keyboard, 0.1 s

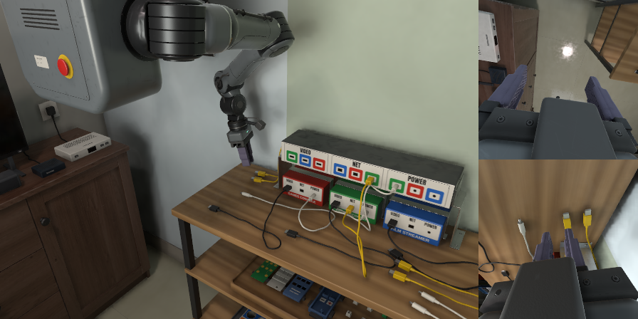R 0 615 1170, 19 98 -8, 36 1 93, 22. L -416 345 1357, 0 100 0, 80 0 -60, 94. Base. Camera 704, -2 46 89, 100 5 0

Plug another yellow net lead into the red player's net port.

R> d4 f6 w4
